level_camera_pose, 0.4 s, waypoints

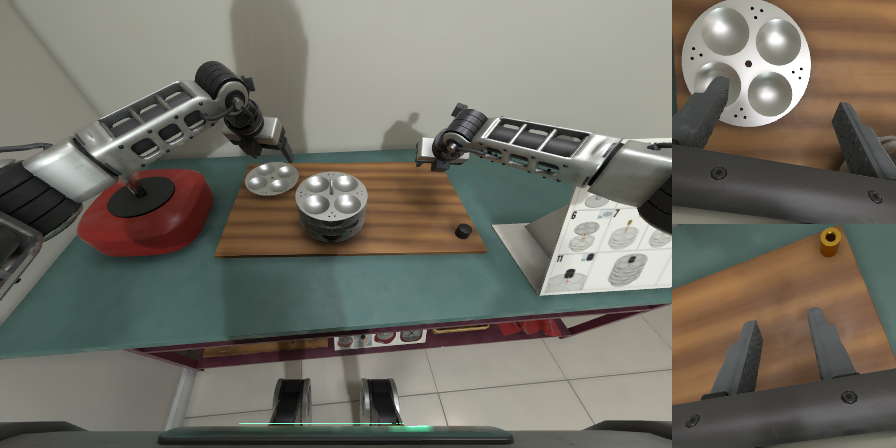R 259 373 538, 7 77 63, 99 0 -11, 38. L -161 319 494, 10 88 47, 98 0 -21, 84. Base. Head 0 50. Camera 454, 0 77 64, 100 0 0
R565593384507577563599500489038 L460580374510588547598500479084 B500500500 E500500

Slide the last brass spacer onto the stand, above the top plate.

R578596398510571570599500486038 L454588383488582556598500521084
